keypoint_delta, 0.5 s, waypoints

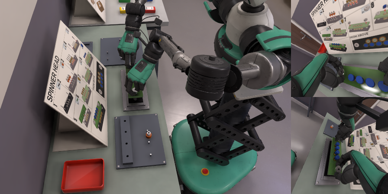R -46 730 859, 0 100 1, -26 1 -97, 18, tips 14 30 125, 24 62 126, 6 63 125, -9 41 57, -22 41 51. L -28 728 704, -2 100 0, 71 1 71, 18, tips 14 -30 124, 24 -63 125, 6 -63 125, -10 -43 56, -22 -42 51. Base. Camera 808, 1 74 67, 100 -2 0

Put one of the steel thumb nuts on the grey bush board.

R500494501488500484512499511t501515496i499493498m500492497r499502499l500500500 L499493499488499489516500513t502488497i499507498m500505498r500500500l500500500 B500500500
